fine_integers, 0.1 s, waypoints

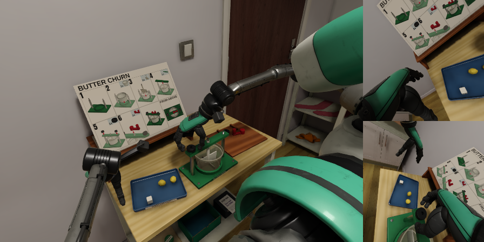R 469 78 148, 0 1 -100, 65 76 0, 45, tips 14 17 124, 23 77 125, 6 77 125, -10 41 66, -21 40 59. L 491 357 125, 0 0 -100, -100 -1 0, 96, tips 15 12 123, 21 -106 124, 4 -106 125, -13 -107 122, -28 -104 102. Base. Camera 16 407 601, 71 -47 -52, -59 -80 -8
46884,7750,14812,-10937,-29413,-80,4539,1434,1663,12393,2333,7706,12508,607,7698,12522,-991,4059,6606,-2106,3952,5948,49100,35697,12483,-22295,22128,-20,9600,1512,1199,12309,2107,-10567,12423,401,-10622,12529,-1251,-10689,12155,-2812,-10439,10221,0,0,0

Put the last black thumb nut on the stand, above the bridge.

46487,7545,14612,-11060,-29360,-53,3667,1534,2063,12393,2333,7306,12508,607,7198,12522,-994,4057,6569,-2170,3950,5948,49100,35749,12474,-22225,22213,10,9600,1512,1199,12309,2107,-10567,12423,401,-10622,12529,-1251,-10689,12155,-2812,-10439,10220,23,-63,5
